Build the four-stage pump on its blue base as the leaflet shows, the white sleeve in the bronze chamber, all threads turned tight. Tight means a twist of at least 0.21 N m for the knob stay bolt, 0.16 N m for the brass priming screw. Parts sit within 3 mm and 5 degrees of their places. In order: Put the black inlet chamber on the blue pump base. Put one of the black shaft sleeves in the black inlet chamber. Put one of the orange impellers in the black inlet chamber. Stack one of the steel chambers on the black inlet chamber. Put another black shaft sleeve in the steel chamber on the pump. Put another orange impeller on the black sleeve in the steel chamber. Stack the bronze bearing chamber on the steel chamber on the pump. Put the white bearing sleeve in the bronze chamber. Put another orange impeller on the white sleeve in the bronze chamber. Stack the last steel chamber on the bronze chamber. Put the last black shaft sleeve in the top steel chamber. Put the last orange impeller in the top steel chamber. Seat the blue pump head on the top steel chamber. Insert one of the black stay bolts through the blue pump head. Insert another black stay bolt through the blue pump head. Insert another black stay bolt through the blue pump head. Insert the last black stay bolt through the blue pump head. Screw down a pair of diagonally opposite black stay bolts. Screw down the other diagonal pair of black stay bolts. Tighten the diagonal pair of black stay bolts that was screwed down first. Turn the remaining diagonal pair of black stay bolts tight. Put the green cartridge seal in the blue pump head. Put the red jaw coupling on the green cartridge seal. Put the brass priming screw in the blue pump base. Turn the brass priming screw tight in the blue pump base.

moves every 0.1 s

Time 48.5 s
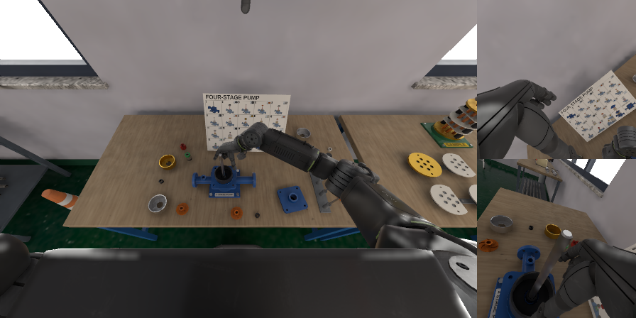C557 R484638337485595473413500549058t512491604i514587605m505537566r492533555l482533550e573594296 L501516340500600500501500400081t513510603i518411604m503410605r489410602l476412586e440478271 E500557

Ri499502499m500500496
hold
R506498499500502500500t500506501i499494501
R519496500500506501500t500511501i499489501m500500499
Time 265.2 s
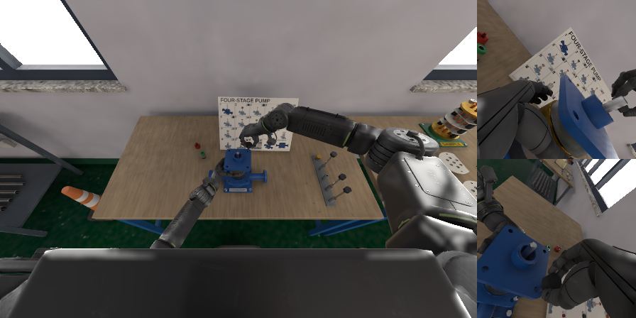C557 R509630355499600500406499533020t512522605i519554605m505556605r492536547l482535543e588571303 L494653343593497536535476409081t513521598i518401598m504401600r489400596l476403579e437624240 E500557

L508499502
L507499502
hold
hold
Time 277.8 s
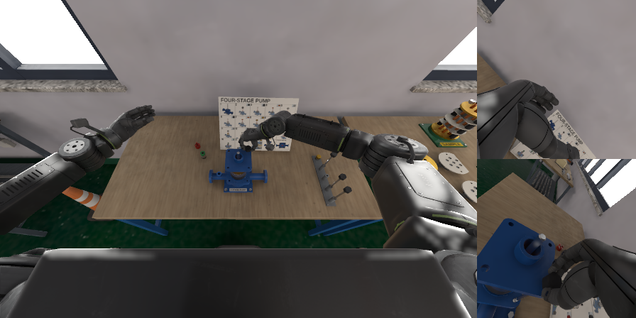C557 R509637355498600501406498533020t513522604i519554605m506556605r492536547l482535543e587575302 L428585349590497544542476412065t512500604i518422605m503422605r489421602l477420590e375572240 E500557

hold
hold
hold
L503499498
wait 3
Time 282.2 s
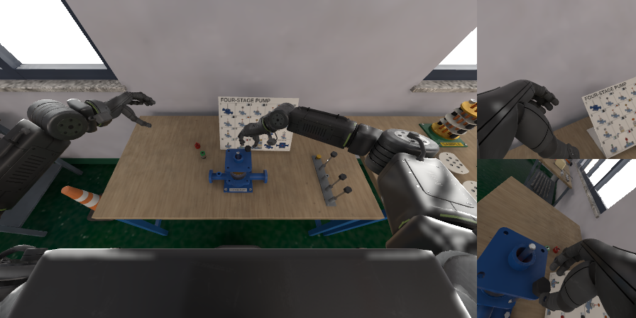C557 R509628355498600501406498533035t513515605i520563606m505563605r492534554l481534549e589571302 L428584349550581530501534406065t512500604i518422605m503422605r489421602l477420590e376574247 E500557

R533467499499506500500r500500502
R550483500499509500500e532486482
R561499500499511500500e535492475
R567510501500513500500e534496472
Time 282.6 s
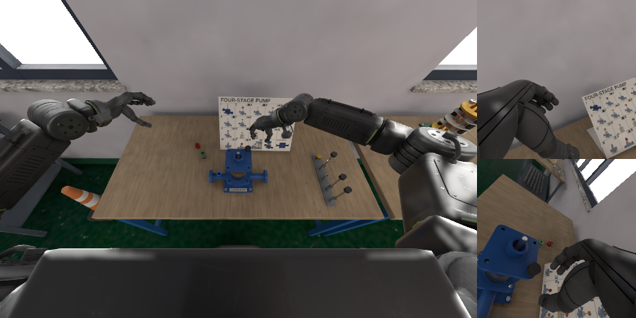C557 R523621355498600500409498541038t513514605i520564606m505565605r492534556l482533550e599566297 L428584349550581530501534406065t512500604i518422605m503422605r489421602l477420590e376574247 E500557

R569513501500513500500e532498470
R570514501500514499500
R569514501500513499500
R569514501500513499500
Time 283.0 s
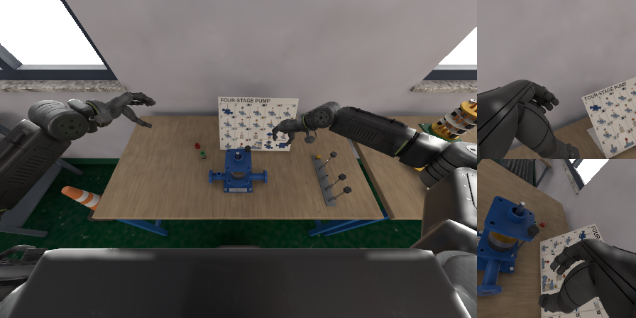C557 R545626357499600501416498555038t513514605i520564606m505565605r492534556l482533550e610566287 L428584349549581530501534406065t512500604i518422605m503422605r489421602l477420590e376574247 E500557

R569514501500513499500
R569514501500514499500
R569514501500514499500
R569514501500514499500e512497481
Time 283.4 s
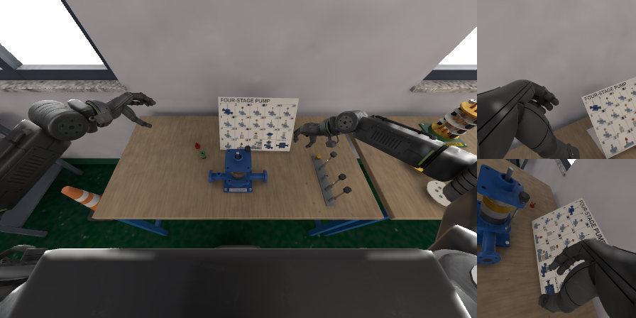C557 R568630358499600501426499567038t513514605i520564606m505565605r492534556l482533550e616566278 L428584349549582530501534406065t512500604i518422605m503422605r489421602l477420590e376574247 E500557

R568514501500513500500e509498485
R568514501500513500500
R568514501500513499500
R566513501500513499500
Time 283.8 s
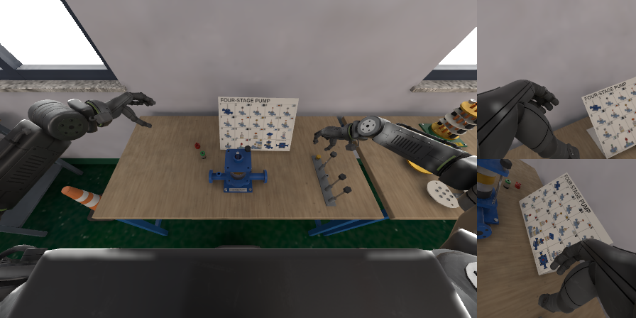C557 R591635359499600500437499578038t513514605i520564606m505565605r492534556l482533550e619566273 L428584349549582530501534406065t512500604i518422605m503422605r489421602l477420590e375574247 E500557

R561512500500512499500
R550509500500510499500 L500500498
R536507500500508499500
R521504499
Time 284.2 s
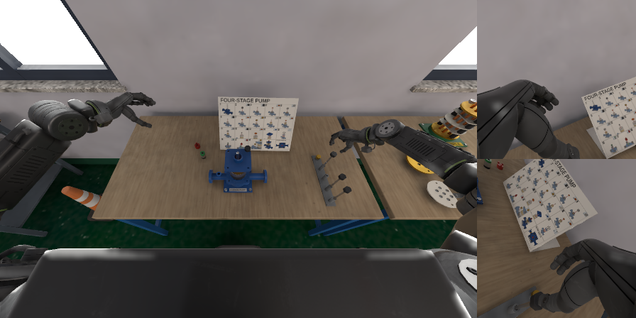C557 R608639359500600500447500585038t513514605i520564606m505565605r492534556l482533550e619568272 L428584349549582530501534406065t512500604i518422605m503422605r489421602l477420590e375574247 E500557

hold
hold
hold
hold
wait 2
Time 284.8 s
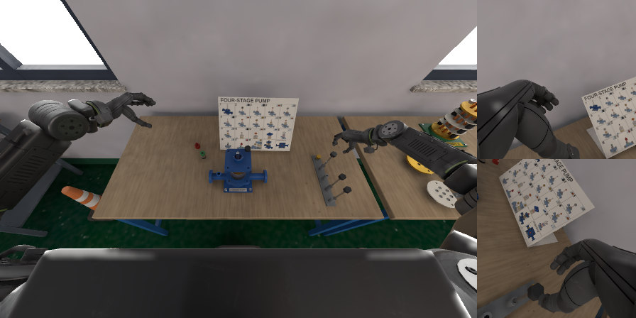C557 R611640359500600500449500586038t513514605i520564606m505565605r492534556l482533550e619568272 L428584349549582530501534406065t512500604i518422605m503422605r489421602l477420590e375574247 E500557

R499499500
R498499500
hold
hold
hold
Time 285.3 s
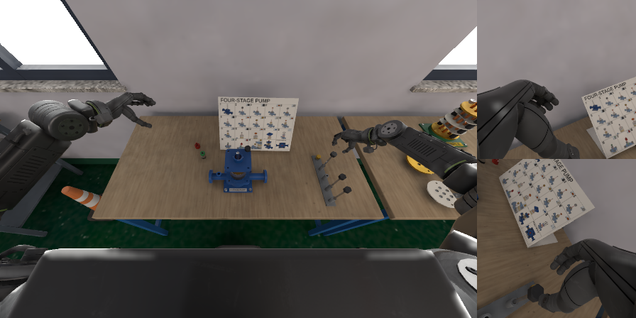C557 R611640360500600500449500586038t513514605i520564606m505565605r492534556l482533550e619568272 L428584349549582530501534406065t512500604i518422605m503422605r489421602l477420590e375574247 E500557

R502507500
R503516502
R504525502500501500500
R503529502
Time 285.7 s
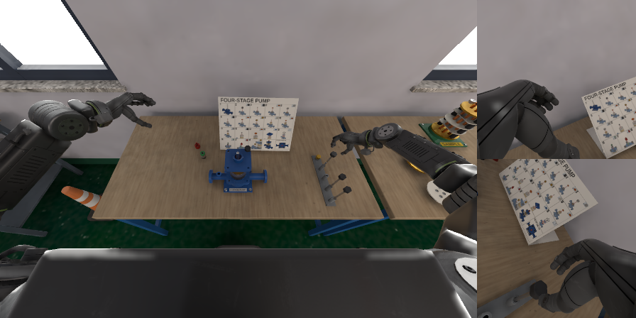C557 R612645361500600500449500586038t513514605i520564606m505565605r492534556l482533550e617571274 L428584349549582530501534406065t512500604i518422605m503422605r489421602l477420590e375574247 E500557

R502527501
R501523500
R500518499
R500513499
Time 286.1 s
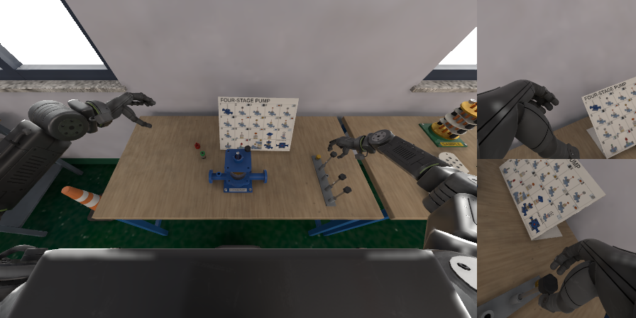C557 R612653361500600500449500586038t513514605i520564606m505565605r492534556l482533550e613576277 L428584349549582530501534406065t512500604i518422605m503422605r489421602l477420590e375574247 E500557

R500508498
hold
hold
Rt500504500i500496500m500497500
Rt500506500i500494500m500495500
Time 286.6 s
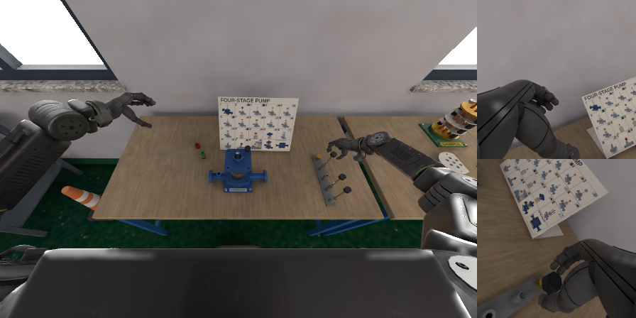C557 R612655361500600500449500586037t513514605i520564606m505564605r492534556l482533550e612577277 L428584349549582530501534406065t512500604i518422605m503422605r489421602l477420590e375574247 E500557

Rt500506500i500494500m500495500
Rt500506500i500493500m500495500
Rt500505500i500493500m500495500
Rt500505500i500493500m500495500
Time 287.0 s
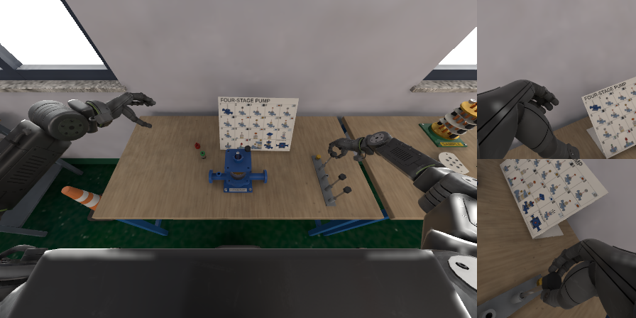C557 R612655361500600500449500586024t513521605i520556606m505558605r492534556l482533550e612577277 L428584349549582530501534406065t512500604i518422605m503422605r489421602l477420590e375574247 E500557

Rt500500499i500498499m500495500
Rt500507498i500495498m500498499
Rt501516495i499493497m500496497r500500498l500500498
Rt502524493i498489497m500493497
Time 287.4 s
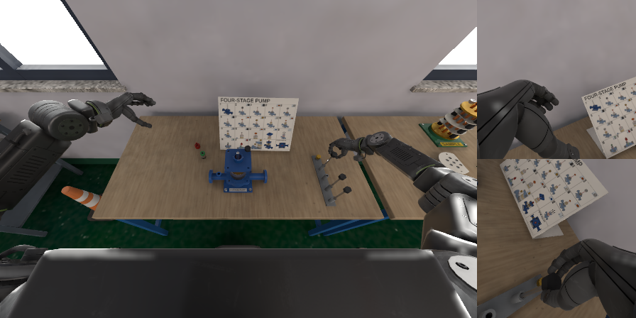C557 R612655361500600500449500586022t513521605i520554605m505556605r492534555l482533550e612577277 L428584349549582530501534406065t512500604i518422605m503422605r489421602l477420590e375574247 E500557

Rt502524493i498489497m500491497r500500497l501500498
Rt503522493m500490497l501500498
Ri498488496m500490496r500500498
Rt503520493r500500498l500500498
Rr500500498l500500498
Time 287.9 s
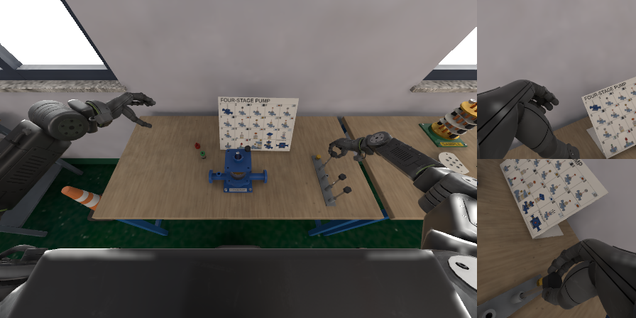C557 R612655361500600500449500586020t513523604i520554606m506557605r492534552l483533547e612577277 L428584349549582530501534406065t512500604i518422605m503422605r489421602l477420590e375574247 E500557

hold
Rm499490496r500500498l500500498
R500492499e503493501
R500480499e508486498
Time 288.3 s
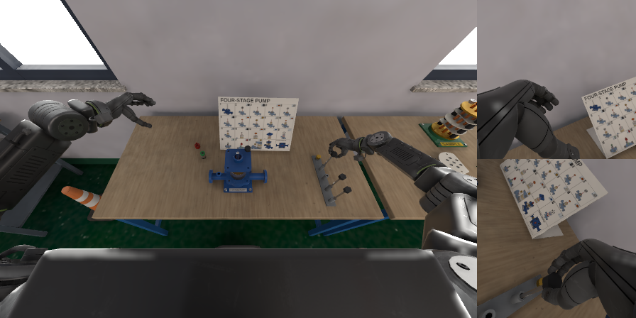C557 R612654361500600500449500586020t513523604i520554606m505557605r492534549l482533545e612577277 L428584349549582530501534406065t512500604i518422605m503422605r489421602l477420590e375574247 E500557

R500467499r500501498l500501499e513479494
R499458499e515476491
R495455498e515474490
R487455496500498501500
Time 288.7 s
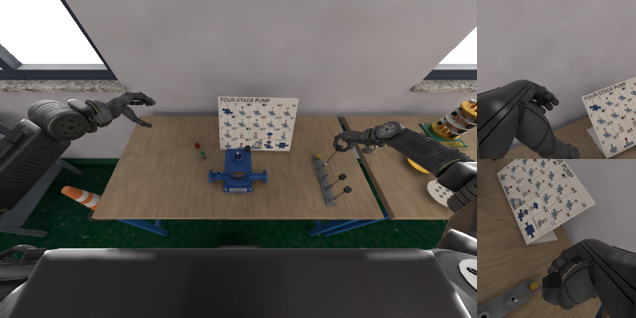C557 R611640361501600500449500586020t513523604i520554606m505557605r492534548l482534544e617569274 L428584349549582530501534406065t512500604i518422605m503422605r489421602l477420590e375574247 E500557

R474458493500495501500
R458461489500492501500r499501499l500501499
R446463487500489500500
R440464485500488500500
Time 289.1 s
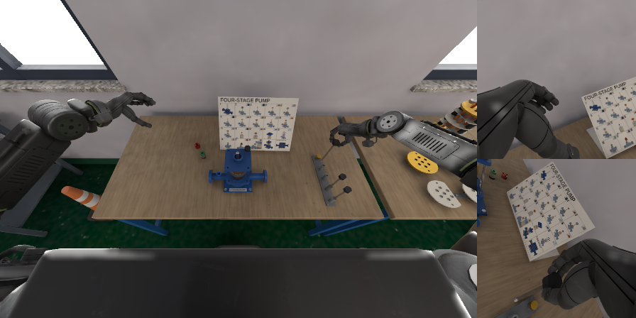C557 R598628358501600501442500581020t513523604i520554606m505557605r491535547l482535543e621562270 L428584349549582530501534406065t512500604i518422605m503422605r489421602l477420590e375574247 E500557

R438465485500488500500
R438465485500488501500
R437465485500488501500
R437466484499488501500
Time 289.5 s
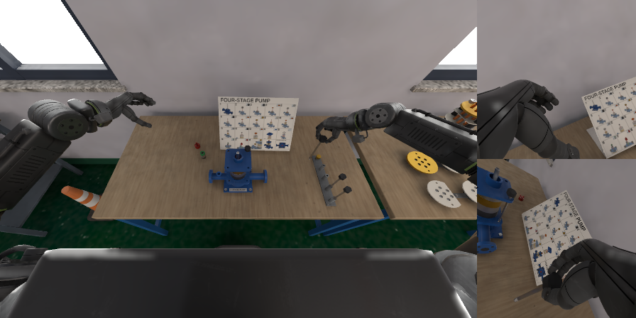C557 R578616353501600501432500573020t513523604i520554606m505557605r491535547l482535543e622558269 L428584349549582530501534406065t512500604i518422605m503422605r489421602l477420590e375574247 E500557

R435469484499488501500e494495515
R434472484499487501500e492495519
R433476484500487500500
R432479483500487500500
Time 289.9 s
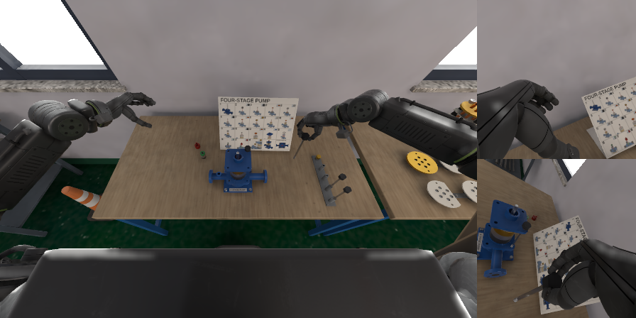C557 R556607348501600500422500562020t513523604i520554606m505557605r491535547l482535543e620557274 L428584349549582530501534406065t512500604i518422605m503422605r489421602l477420590e376574247 E500557

R431483483500487501500
R431486483500486501500
R431489483500486501500
R431491483500487501500e470504538
